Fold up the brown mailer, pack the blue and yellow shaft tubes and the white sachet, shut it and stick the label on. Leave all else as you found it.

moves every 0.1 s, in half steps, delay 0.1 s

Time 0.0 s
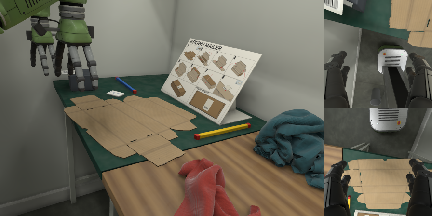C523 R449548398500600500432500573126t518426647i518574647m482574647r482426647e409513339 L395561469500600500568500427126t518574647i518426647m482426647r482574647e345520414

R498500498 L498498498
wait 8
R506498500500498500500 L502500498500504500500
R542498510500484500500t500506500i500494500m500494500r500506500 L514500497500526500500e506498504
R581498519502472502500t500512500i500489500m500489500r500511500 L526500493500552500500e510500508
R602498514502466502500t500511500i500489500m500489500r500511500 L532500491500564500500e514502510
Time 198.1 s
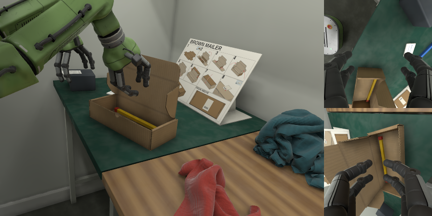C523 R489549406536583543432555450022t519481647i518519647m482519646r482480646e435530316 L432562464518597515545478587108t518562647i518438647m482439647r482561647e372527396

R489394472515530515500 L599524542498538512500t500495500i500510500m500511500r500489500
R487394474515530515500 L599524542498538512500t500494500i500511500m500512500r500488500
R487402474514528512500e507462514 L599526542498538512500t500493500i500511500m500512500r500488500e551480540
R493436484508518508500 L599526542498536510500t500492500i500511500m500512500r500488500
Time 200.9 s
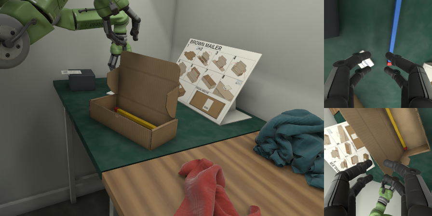C523 R478522438539582542415550481022t519481647i518519647m482519646r482480646e426521357 L462573518506600504585493553029t518523646i518477646m482477647r482522646e400511463

B530545493
B525538494
B520530495
B513520497
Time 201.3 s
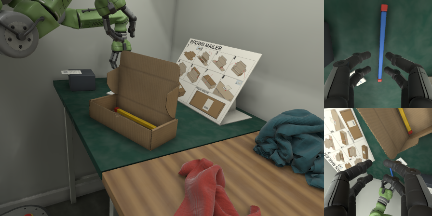C523 R473523458540582541415550483022t519481647i518519647m482519646r482480646e420521378 L460573539506600503586493551029t518523646i518477646m482477647r482522646e396511485

B506509499
hold
hold
L504530494 B500500500
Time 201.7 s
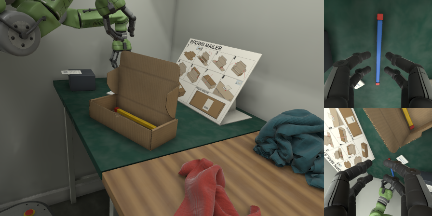C523 R473522461540582541415550484022t519481647i518519647m482519646r482480646e418521384 L459572542506600503586493551029t518523646i518477646m482477647r482522646e395511491

L508566500
L508574504500502500500
L506562504
L502548500502500500500
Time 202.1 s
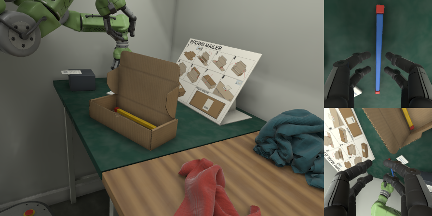C523 R473523461540582541415550483022t519481647i518519647m482519646r482480646e418521384 L461585542506600503586494550030t518523646i518477646m482477647r482522646e397511492

L500534498
L500516496
hold
L498502498
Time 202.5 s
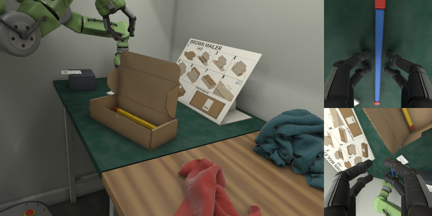C523 R473522461540582541415550484022t519481647i518519647m482519646r482480646e418521384 L462591542505600504586493550030t518523646i518477646m482477647r482522646e399510493

hold
hold
Lt500498500i500502500m500503500r500498500
L498504500t500496500i500504500m500505500r500496500
L498506500
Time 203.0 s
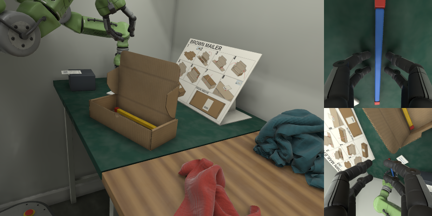C523 R473522461540582541415550484022t519481647i518519647m482519646r482480646e418521384 L462591542506600504586493550029t518523646i518477646m482477646r482522646e399510493

L496508500t500496500i500504500r500496500
L498508500t500496500i500504500r500496500
Lt500496500i500504500m500505500r500496500
Lt500496500i500504500r500496500
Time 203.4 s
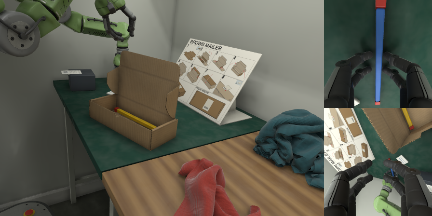C523 R473522461540582541415550484022t519481647i518519647m482519646r482480646e418521384 L461591541505600503586494550019t518517646i518482646m482478646r482518646e400509493

Lt500496500i500504500r500496500
Lt500501500i500504500r500496500
Li500505500r500496500
Lt500495498i500508497m500509498r500492497
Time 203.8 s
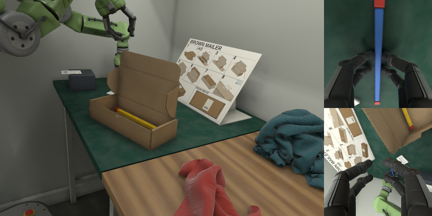C523 R473522461540582541415550484022t519481647i518519647m482519646r482480646e418521385 L462591542505600503586494550013t518515646i518486647m482478646r482514647e400509494

L498500500t500484494i500521490m500523492r500479490
L498490500t500476488i500532480m500535483r500467480
L500474500t500477488i500535478m500529484r500468480
L500460498
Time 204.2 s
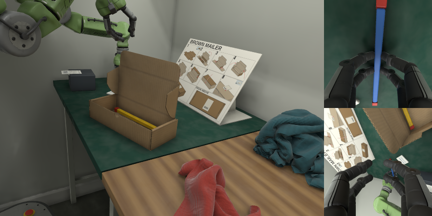C523 R473523461540582541415550483022t519481647i518519647m482519646r482480646e418521385 L462590542505600504586494550008t518511645i518487646m482486644r482510645e399510493

L498442498r500470482
L496434496
L496454498
hold
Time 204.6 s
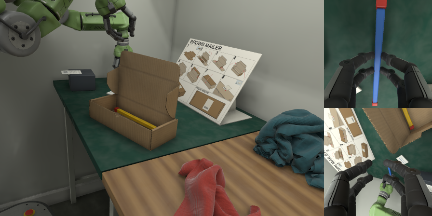C523 R473522461540582541415550484022t519481647i518519647m482519646r482480646e418521384 L462579542506600505586493550008t518511645i518488646m482486644r482510645e397511491

hold
L500498500
hold
hold
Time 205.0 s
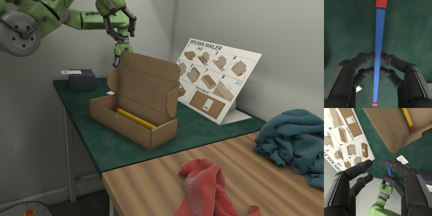C523 R473523461540582541415550484022t519481647i518519647m482519646r482480646e418521384 L462578542505600504586493550008t518511645i518488646m482486644r482510645e397510491

hold
L498494496
hold
hold
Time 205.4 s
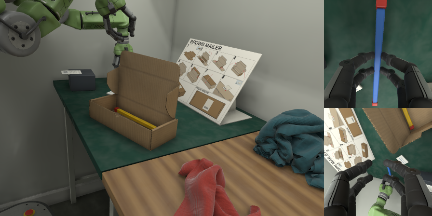C523 R473522461540582541415550484022t519481647i518519647m482519646r482480646e418521384 L462578541506600504586493550008t518511645i518488646m482486644r482510645e397510491

L498498500
hold
B499498500
B496491501
B492480503
Lt500478488r500471483 B489469505
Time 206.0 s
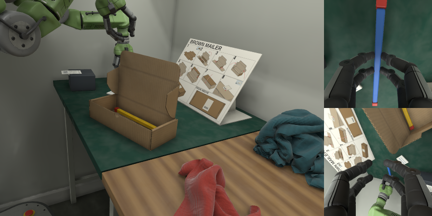C523 R473522461540582541415550483022t519481647i518519647m482519646r482480646e419521383 L462578541506600504586493550008t518511645i518488646m482486644r482510645e398510490

B485459505
B482452506
B479446507
B478441508
